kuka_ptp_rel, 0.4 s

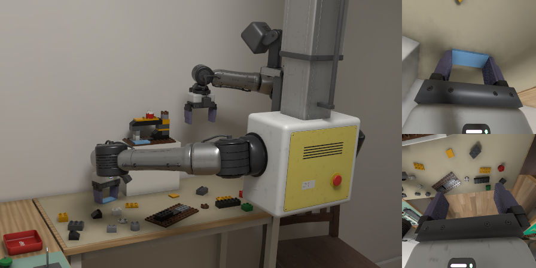R joints 109 8 -90 78 -72 96 -109, 528 37 311, 0 0 -100, 0 -100 0, 94. L joints 79 46 -92 70 86 -77 -138, 618 383 14, 0 0 -100, -31 95 0, 63. Torso joints 421. Base. Camera -1098 1057 734, 82 -52 -24, -52 -85 5

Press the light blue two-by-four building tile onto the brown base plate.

L: PTP_REL {A1 2.78, A2 6.41, A3 -1.05, A4 19.47, A5 -1.04, A6 -2.23, A7 14.05}
L: GRIP(52.9)
